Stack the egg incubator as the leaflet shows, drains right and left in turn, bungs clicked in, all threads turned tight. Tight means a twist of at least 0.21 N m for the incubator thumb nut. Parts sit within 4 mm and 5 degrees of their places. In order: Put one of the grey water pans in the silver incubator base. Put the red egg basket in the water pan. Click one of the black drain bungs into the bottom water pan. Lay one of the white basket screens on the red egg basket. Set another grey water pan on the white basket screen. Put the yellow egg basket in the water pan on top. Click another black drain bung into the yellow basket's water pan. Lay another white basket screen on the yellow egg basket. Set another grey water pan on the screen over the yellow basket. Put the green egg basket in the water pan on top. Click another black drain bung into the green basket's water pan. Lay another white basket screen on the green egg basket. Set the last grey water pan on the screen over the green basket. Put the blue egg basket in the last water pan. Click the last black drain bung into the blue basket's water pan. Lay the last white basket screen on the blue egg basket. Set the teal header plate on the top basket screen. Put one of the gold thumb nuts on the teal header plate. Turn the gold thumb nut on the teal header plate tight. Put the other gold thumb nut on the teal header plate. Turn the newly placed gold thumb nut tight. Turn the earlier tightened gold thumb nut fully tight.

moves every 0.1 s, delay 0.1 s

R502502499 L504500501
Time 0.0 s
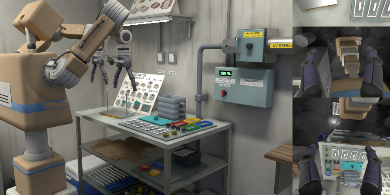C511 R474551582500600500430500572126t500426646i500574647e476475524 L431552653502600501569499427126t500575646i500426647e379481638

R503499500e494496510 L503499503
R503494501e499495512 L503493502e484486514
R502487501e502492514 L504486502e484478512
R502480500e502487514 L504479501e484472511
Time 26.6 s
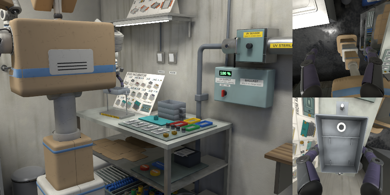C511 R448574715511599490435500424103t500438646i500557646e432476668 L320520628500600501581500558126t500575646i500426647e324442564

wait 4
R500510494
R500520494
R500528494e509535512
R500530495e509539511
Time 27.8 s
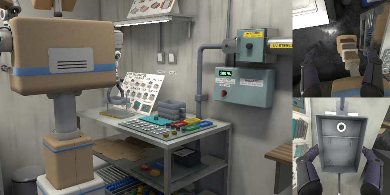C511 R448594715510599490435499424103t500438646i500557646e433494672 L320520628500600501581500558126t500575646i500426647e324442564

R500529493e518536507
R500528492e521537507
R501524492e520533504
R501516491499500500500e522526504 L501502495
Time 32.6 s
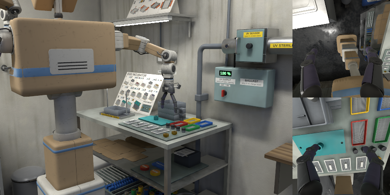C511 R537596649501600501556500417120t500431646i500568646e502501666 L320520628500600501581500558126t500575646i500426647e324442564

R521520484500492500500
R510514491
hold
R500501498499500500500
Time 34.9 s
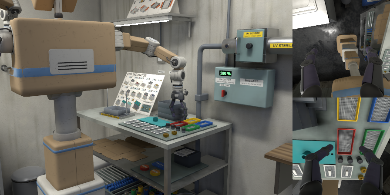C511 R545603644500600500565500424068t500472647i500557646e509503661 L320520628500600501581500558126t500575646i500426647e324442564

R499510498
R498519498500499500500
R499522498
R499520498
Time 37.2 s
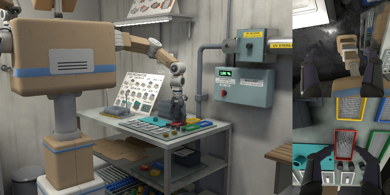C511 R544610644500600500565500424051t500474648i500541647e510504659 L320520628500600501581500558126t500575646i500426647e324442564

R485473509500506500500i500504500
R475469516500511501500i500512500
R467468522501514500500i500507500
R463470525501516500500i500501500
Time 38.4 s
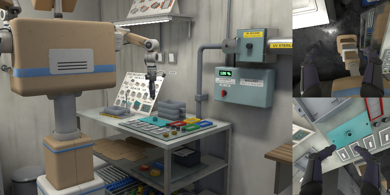C511 R504575672500600502512502401048t500478647i500543647e459480676 L320520628500600501581500558126t500575646i500426647e324442564

R461475527500517500500
R460478527500517501500
R458484528500517501500
R456491529500518501500
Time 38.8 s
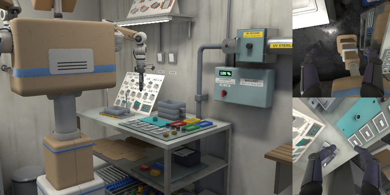C511 R488565684501600501487501401048t500478647i500543647e441472671 L320520628500600501581500558126t500575646i500426647e324442564

R456498530501518500500
R457502531501517500500e475501489
R458503532501517500500
R459502534501517501500
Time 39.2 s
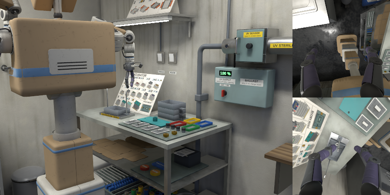C511 R469564698501600501463502407048t500478647i500543647e430471665 L320520628500600501581500558126t500575646i500426647e324442564

R461501534501517500500
R462502535501517500500
R466511530500515500500
R472523525500513500500
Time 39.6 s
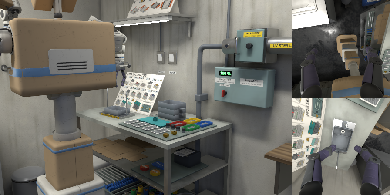C511 R453565714502600501443502418048t500478647i500543647e429472666 L320520628500600501581500558126t500575646i500426647e324442564

R483539514501509501500
R494550503501504501500
R501555496
R502553494
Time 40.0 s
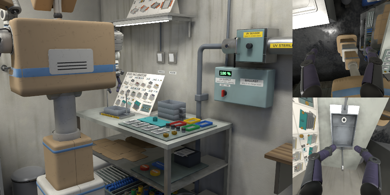C511 R446582720502600501435502424048t500478647i500543647e432485670 L320520628500600501581500558126t500575646i500426647e324442564

R502545494
R502533494e512537507
R501518494e510526503
R501507494e509518504
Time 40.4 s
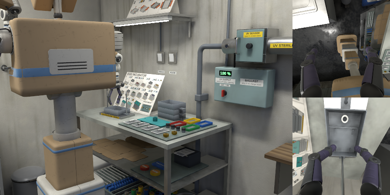C511 R446599720502600501434502424048t500478647i500543647e433497672 L320520628500600501581500558126t500575646i500426647e324442564

hold
hold
hold
hold
hold
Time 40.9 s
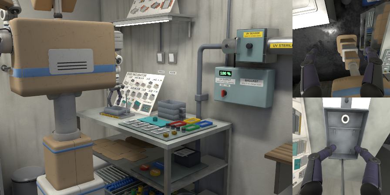C511 R446599720502600501434502425048t500478647i500543647e433497672 L320520628500600501581500558126t500575646i500426647e324442564

R500499495
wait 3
R501488494
R501476494
R500462494
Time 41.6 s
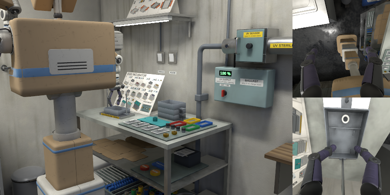C511 R447596720502600502434502425048t500478647i500543647e432493671 L320520628500600501581500558126t500575646i500426647e324442564

R499454494
R501448494
R504448492499498500500
R515458482499494500500
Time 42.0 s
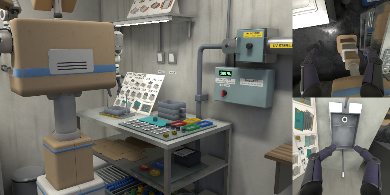C511 R447576720502600502435503424048t500478647i500543647e430479668 L320520628500600501581500558126t500575646i500426647e324442564

R526473471499489500500
R535487463499485500500
R539497460499483500500
R542504459499482500500
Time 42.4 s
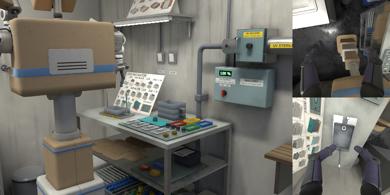C511 R457566709501600503448503415048t500478647i500543647e428475666 L320520628500600501581500558126t500575646i500426647e324442564

R543508460499481500500
R543510463499481500500e517508511
R544513465499482499500e524505512
R544515466499482499500e526511513
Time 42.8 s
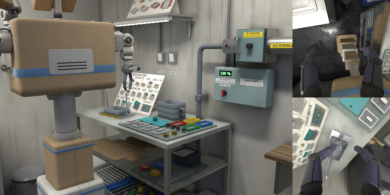C511 R475570694500600502472502404048t500478647i500543647e436477670 L320520628500600501581500558126t500575646i500426647e324442564

R543517468500482499500e525518513
R544518469500482500500
R545518468499482500500
R545517469499482499500e534516508
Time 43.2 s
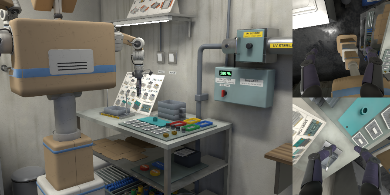C511 R493577682500600502497502400048t500478647i500543647e452484676 L320520628500600501581500558126t500575646i500426647e324442564

R544517469500482499500e535512505
R543518469500482500500e536514503
R544518468500482500500
R543518469500482500500
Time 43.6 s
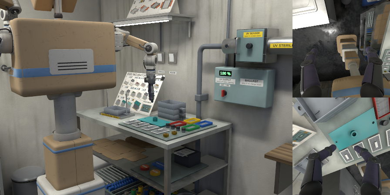C511 R511585670500600501522501402048t500478647i500543647e472490677 L320519628500600501581500558126t500575646i500426647e324442564

R544519468500482499500
R544518469500482499500
R544518469500482499500
R542518470500483500500
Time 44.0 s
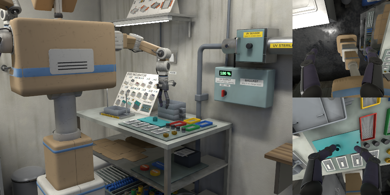C511 R530592658500600501547501412048t500478647i500543647e493499671 L320520628500600501581500558126t500575646i500426647e324442564

R539519472500484500500
R530520478500488499500
R519520486500492499500
R509513492
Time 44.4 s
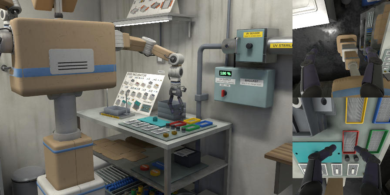C511 R543599649499600501562501422048t500478647i500543647e505502664 L321519628500600501581500558126t500575646i500426647e324442564

hold
R500501498
R500501498
hold
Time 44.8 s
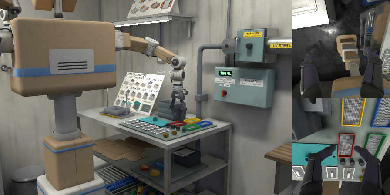C511 R545603648500600501565501424048t500478647i500543647e508503662 L320520628500600501581500558126t500575646i500426647e324442564

hold
hold
R500501498
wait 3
Rt500495499i500512500
hold
Ri500512500
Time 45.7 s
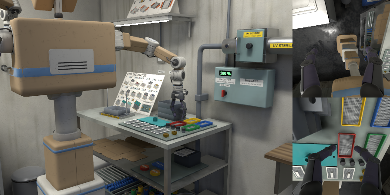C511 R545603648500600501565500424050t500478647i500545647e508503662 L320520628500600501581500558126t500575646i500426647e324442564

Ri500507500
hold
hold
hold
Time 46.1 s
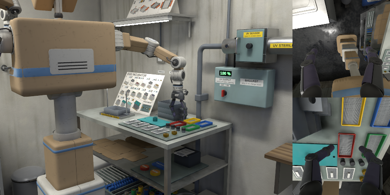C511 R545603648500600501565500424067t500474646i500557647e508503662 L320520628500600501581500558126t500575646i500426647e324442564

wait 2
R499510497
R498519496
R499523496
R500520497
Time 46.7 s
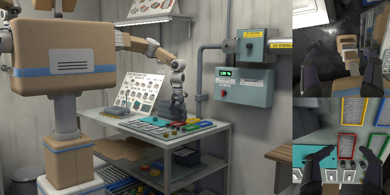C511 R545609647500600501565501424067t500474646i500557647e510505660 L320520628500600501581500558126t500575646i500426647e324442564

R500512498499500500500
R499505498
hold
hold
